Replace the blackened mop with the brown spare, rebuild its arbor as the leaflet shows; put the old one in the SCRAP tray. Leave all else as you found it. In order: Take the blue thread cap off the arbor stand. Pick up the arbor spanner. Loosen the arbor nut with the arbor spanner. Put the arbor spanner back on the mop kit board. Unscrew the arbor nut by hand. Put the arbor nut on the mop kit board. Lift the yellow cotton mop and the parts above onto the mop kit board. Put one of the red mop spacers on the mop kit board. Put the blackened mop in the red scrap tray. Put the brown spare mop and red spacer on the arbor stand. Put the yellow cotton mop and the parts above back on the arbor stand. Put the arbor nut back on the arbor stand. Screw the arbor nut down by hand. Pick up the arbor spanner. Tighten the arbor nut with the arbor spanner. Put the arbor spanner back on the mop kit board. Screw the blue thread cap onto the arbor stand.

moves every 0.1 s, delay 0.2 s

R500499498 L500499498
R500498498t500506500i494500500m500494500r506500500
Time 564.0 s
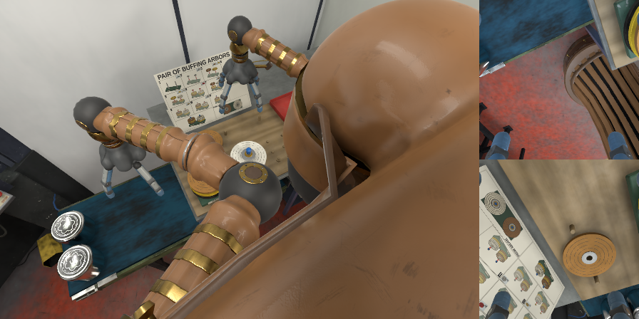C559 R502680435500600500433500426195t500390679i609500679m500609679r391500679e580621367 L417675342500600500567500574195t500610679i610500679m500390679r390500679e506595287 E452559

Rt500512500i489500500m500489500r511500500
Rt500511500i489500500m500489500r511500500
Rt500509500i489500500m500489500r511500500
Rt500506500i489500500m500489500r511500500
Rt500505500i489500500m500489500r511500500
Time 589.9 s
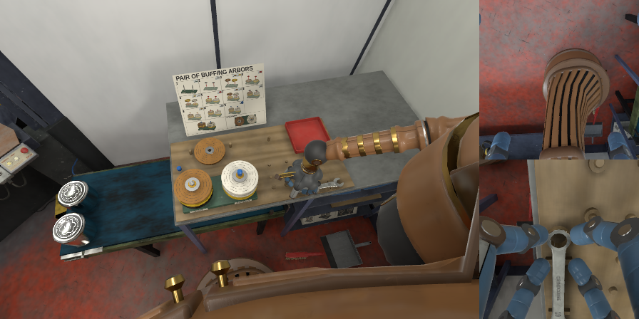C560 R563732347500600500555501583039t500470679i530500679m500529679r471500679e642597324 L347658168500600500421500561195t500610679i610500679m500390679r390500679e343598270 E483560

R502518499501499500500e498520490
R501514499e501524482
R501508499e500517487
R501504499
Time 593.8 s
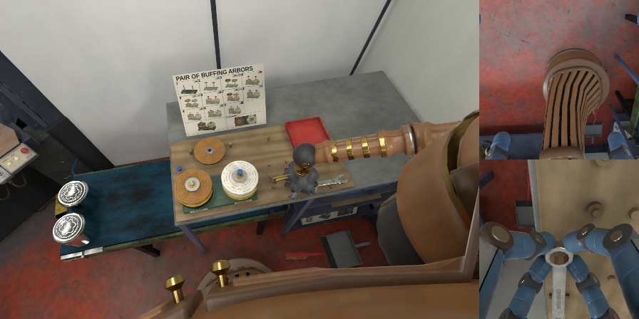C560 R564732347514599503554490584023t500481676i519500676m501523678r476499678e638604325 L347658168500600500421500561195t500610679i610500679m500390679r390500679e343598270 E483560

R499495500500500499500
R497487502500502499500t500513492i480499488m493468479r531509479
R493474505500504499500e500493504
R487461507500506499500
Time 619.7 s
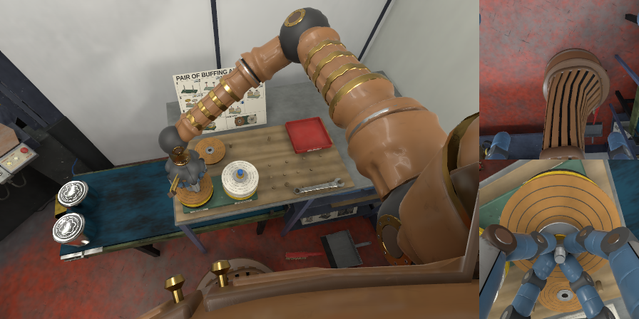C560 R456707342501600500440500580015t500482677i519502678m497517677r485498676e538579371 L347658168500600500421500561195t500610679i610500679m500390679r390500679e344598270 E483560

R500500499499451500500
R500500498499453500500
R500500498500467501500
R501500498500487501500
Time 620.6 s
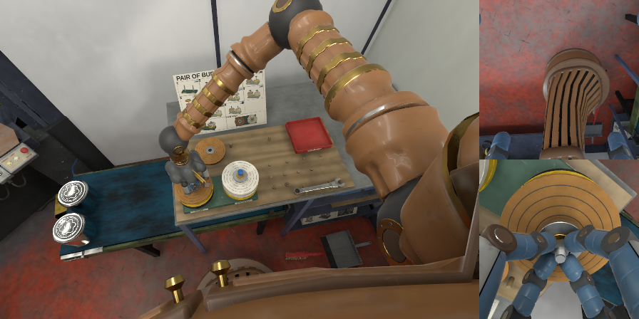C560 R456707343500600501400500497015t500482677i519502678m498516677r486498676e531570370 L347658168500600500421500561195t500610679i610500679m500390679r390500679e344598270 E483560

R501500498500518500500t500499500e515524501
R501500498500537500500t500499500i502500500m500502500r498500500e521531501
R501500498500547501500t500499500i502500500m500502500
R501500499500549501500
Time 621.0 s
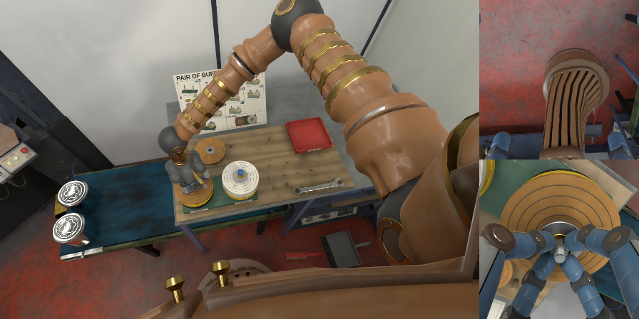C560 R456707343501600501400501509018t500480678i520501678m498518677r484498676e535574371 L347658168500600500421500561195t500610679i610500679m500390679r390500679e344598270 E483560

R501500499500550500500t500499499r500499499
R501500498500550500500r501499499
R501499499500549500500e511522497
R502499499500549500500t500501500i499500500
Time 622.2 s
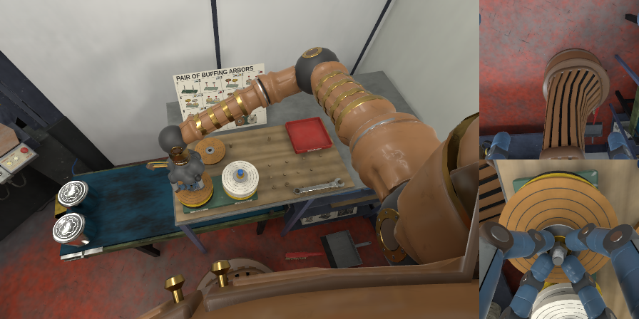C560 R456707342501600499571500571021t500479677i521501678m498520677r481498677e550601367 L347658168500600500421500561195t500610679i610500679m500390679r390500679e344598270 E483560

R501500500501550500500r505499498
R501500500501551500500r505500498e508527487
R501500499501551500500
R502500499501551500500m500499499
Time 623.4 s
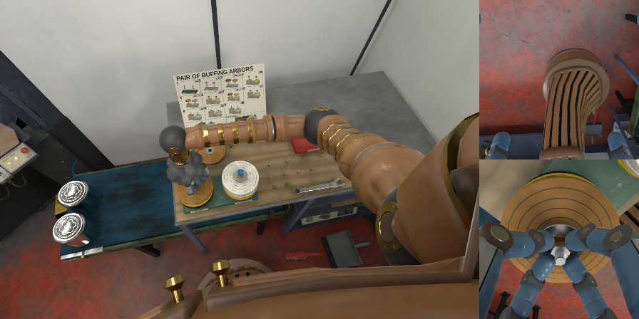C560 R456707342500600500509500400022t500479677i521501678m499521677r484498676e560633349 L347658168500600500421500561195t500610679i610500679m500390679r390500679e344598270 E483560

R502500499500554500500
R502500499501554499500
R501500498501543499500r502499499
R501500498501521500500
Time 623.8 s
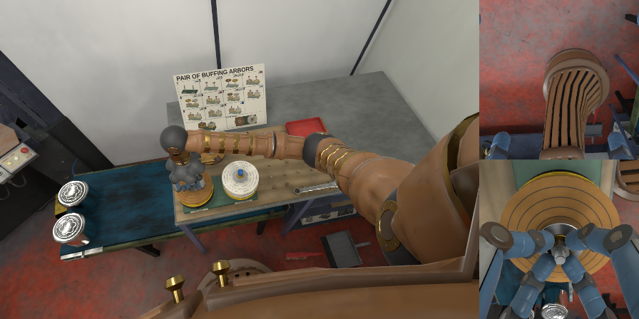C560 R456707342499600500433499426021t500479677i522501678m498520677r483498675e561646337 L347658168500600500421500561195t500610679i610500679m500390679r390500679e344598270 E483560

hold
R502500499500500500500r501500500
hold
R501499499500499500500t500502502i496499501m502498502r493502504
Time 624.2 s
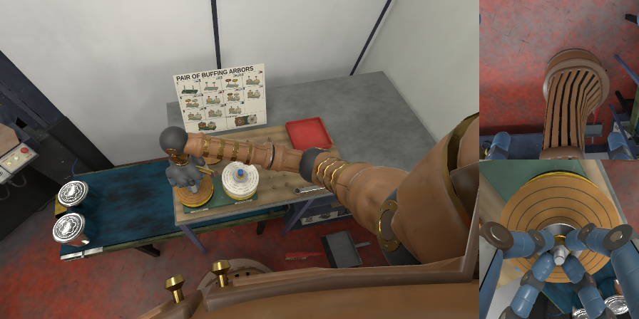C560 R456707342500600501409500458021t500479677i522501678m498520677r483498675e559652330 L347658168500600500421500561195t500610679i610500679m500390679r390500679e344598270 E483560

R501499499500498500500m502503502
R501499499500495500500t500501501i499499500m502502501r495502503
R501499499500491500500t500501498i497499497m501497497r503501499
R501500499500480500500t500502497i496499496m501494496r506500497
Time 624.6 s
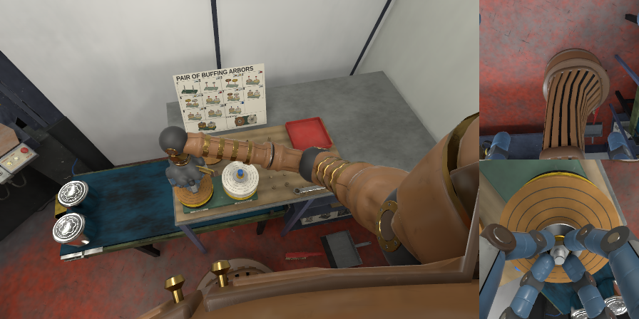C560 R456707342500600500410500457020t500480679i520501679m499520679r479499678e559652330 L347658168500600500421500561195t500610679i610500679m500390679r390500679e344598270 E483560

R501500500500463501500t500501498i498500498m500496498r504500498
R501499500500451501500t500502499i498500499m500497499r503500499
R502498500500446500500t500502500i496499499m500497500
R502499500500445500500t500503499i495498498m500496499r504501499e499471528
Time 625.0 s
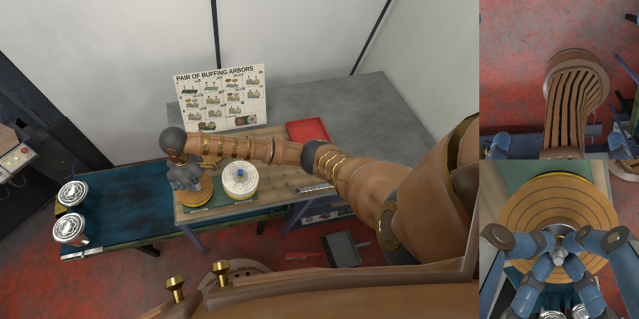C560 R456707342500600500429500430017t500481677i518501677m500518676r481499677e560647336 L347658168500600500421500561195t500610679i610500679m500390679r390500679e344598270 E483560

R501499500499446500500t500503499i494497498m500495498r505501498
R501499500499446500500t500503498i493497497m500494497r506501497
R501499500499447501500
R501499500499448501500
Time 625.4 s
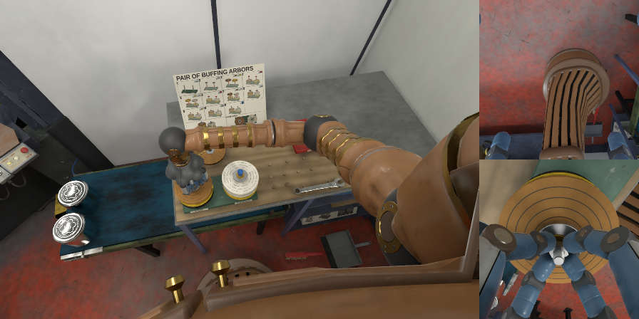C560 R456707342501600500514500401016t500482678i518501678m500517677r482500677e559630352 L347658168500600500421500561195t500610679i610500679m500390679r390500679e344598270 E483560

R501499500500449501500t500503499i493497496m500494497
R501499500500449501500e492473515
R501499500499448500500
R501499500499448500500i493497497
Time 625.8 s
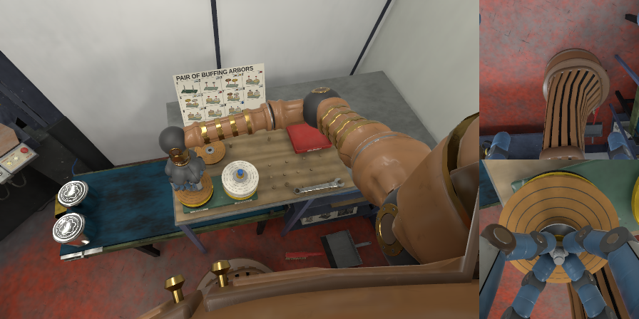C560 R456707342500600500575500434016t500482677i518501678m500517677r482500677e558620358 L347658168500600500421500561195t500610679i610500679m500390679r390500679e344598270 E483560

R500499500500450501500e490475512
R500499499500451501500
R501499499500450500500r506500497
R501499499499450500500e488479507
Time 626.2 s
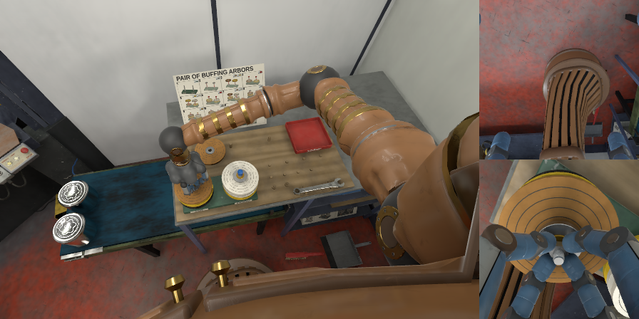C560 R456707342500600500600500506015t500482678i518501678m500517677r481500677e554608364 L347658168500600500421500561195t500610679i610500679m500390679r390500679e344599270 E483560

R501499499499451500500
R501499499500451501500
R501500499500451500500
R501500499499451500500
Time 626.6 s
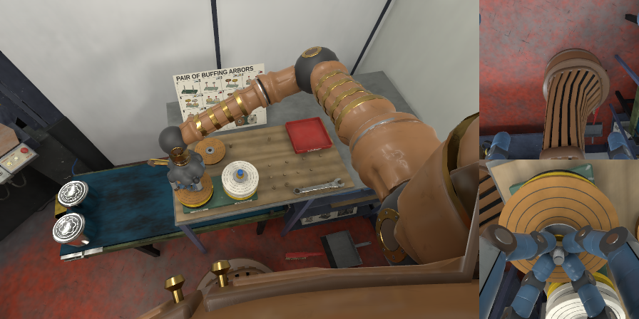C560 R456707342501600500568500573015t500482678i518501678m500517677r481500677e549598368 L347658168500600500421500561195t500610679i610500679m500390679r390500679e344599270 E483560

R501499499499451500500e489484503
R501499499500451500500
R501500499500451500500
R501500499500451500500i493496497m500494497
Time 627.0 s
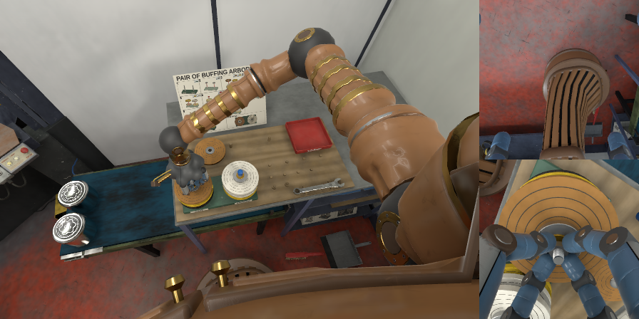C560 R456707342500600500499500600015t500482678i518501678m500517677r481500677e544588370 L347658168500600500421500561195t500610679i610500679m500390679r390500679e344598270 E483560

R501499499500451500500
R502500499499451500500
R502500499499451500500e491489500
R502500499500452500500
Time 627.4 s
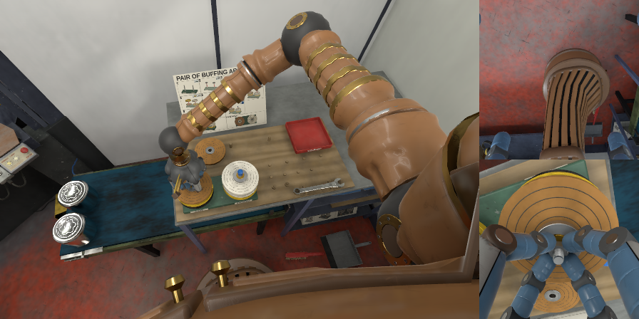C560 R456707342500600500424500565015t500481678i518500678m500516677r481500677e538578371 L347658168500600500421500561195t500610679i610500679m500390679r390500679e344598270 E483560

R502500499500453500500
R502500499500462500500
R502500499500481500500
hold
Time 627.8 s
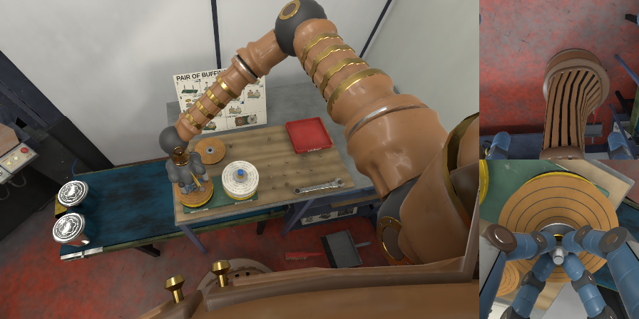C560 R456707342500600500400500505015t500481678i518500678m500516677r481500677e534574371 L347658168500600500421500561195t500610679i610500679m500390679r390500679e344598270 E483560

R502500500
hold
Rt500501499i496498497m500497498r503500498
R502500500501503500500t500501500i499500500m500499500r501500500
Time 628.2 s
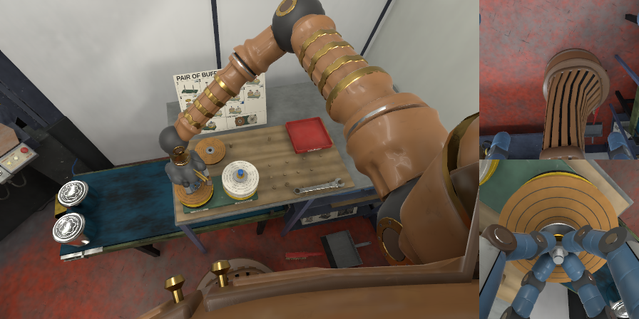C560 R456707342500600500401500488015t500481678i518500678m500516677r481500677e533572371 L347658168500600500421500561195t500610679i610500679m500390679r390500679e344598270 E483560

R502500500501513500500t500499500i501500500m500501500r499500500
R502500499500531500500t500498500i502500500m500502500r498500500
R502500499500545500500t500497500i502500500m499502500r497500500
R501500500500549500500i502500500
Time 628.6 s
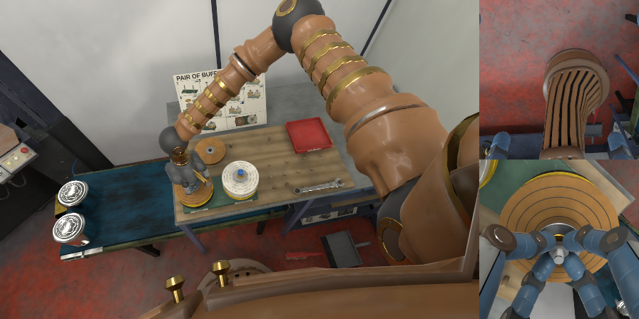C560 R456707342500600500400500497017t500481678i519500678m501517677r481500677e534573371 L347658168500600500421500561195t500610679i610500679m500390679r390500679e344598270 E483560

R501499500500549500500t500499500m499500499r499500500e513518500
R501499499500549500500i501500500m500500499
R501499499501549500500i502500500m500501500
R501500499501548500500t500499500m500503501r499500501
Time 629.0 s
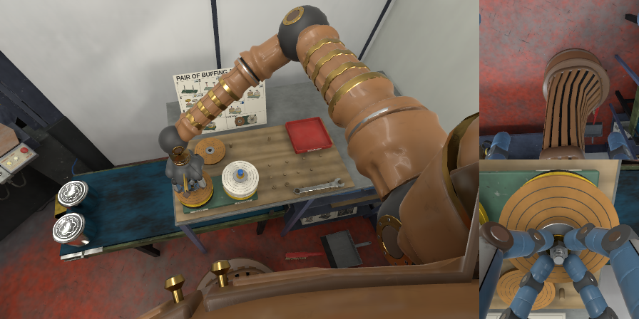C560 R456707342501600499423501563022t500478678i521500678m500520677r478500677e538579371 L347658168500600500421500561195t500610679i610500679m500390679r390500679e344598270 E483560

R501500499501548501500e511521497
R502499499500549501500t500498501i501500501m500503502r498500502
R502499499500549500500r499500501
R502500499500549500500i501500500m500502501
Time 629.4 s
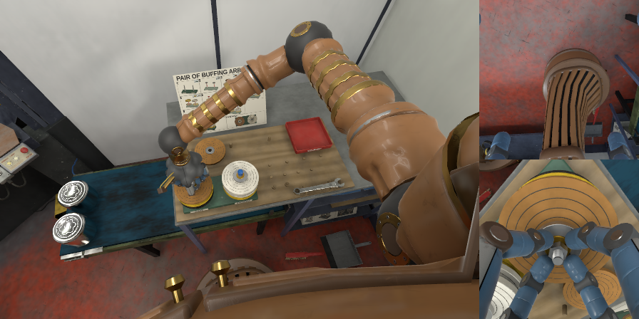C560 R456707342500600500487500599024t500478678i523500678m500521677r478500678e543587370 L347658168500600500421500561195t500610679i610500679m500390679r390500679e344598270 E483560

R501500499501548500500
R501499499501548500500e509523494
R501499499500549500500
R501500499500549500500
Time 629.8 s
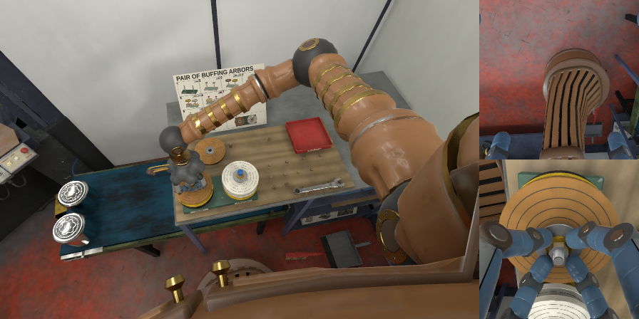C560 R456707342500600500558500581028t500476679i523500679m500524679r477500679e548595368 L347658168500600500421500561195t500610679i610500679m500390679r390500679e344599270 E483560

R502500500501549500500
R502500499501550500500e509526489
R501499499501550500500
R501500499500551500500
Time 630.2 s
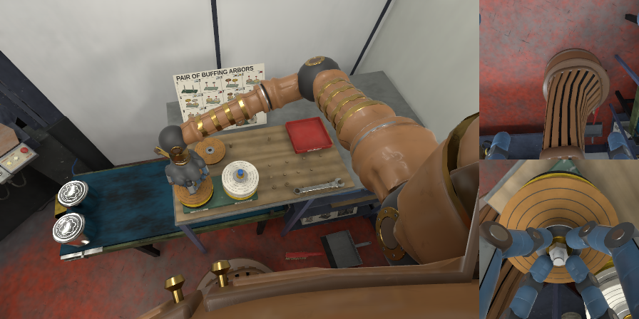C560 R456707342500600500598500519028t500476679i524500678m500524679r477500679e553605365 L347658168500600500421500561195t500610679i610500679m500390679r390500679e344598270 E483560

R501500498500551500500
R502500499501551500500e506529484
R501499499501551500500
R501500499500551500500
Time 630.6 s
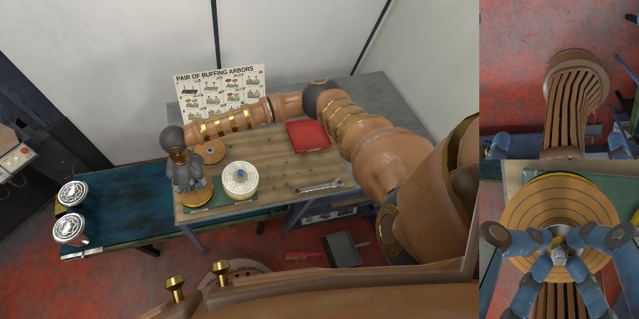C560 R456707342500600499583500444028t500476679i524500678m500524679r477500679e557617359 L347658168500600500421500561195t500610679i610500679m500390679r390500679e344599270 E483560

R501500499500552500500
R501500499501553499500e500531476
R501499499501553499500
R502500499501554500500
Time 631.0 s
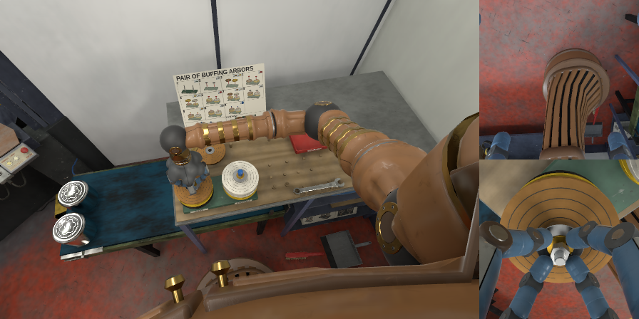C560 R456707342499600499518499402028t500476679i524500678m500524679r477500679e560630351 L347658168500600500421500561195t500610679i610500679m500390679r390500679e344598270 E483560

R502500499501555500500
R501500499500556500500
R501500499500556500500
R501500499501543499500
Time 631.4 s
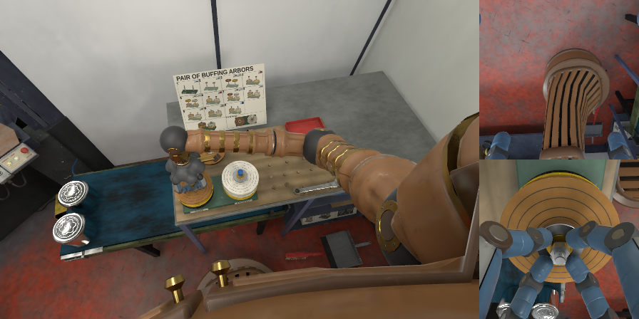C560 R456707342500600500439500421028t500476679i524500678m500524679r477500679e561644339 L347658168500600500421500561195t500610679i610500679m500390679r390500679e344599270 E483560

R501500499501520499500
hold
hold
R501499499500498500500t500503500i498500500m500497500r503500500
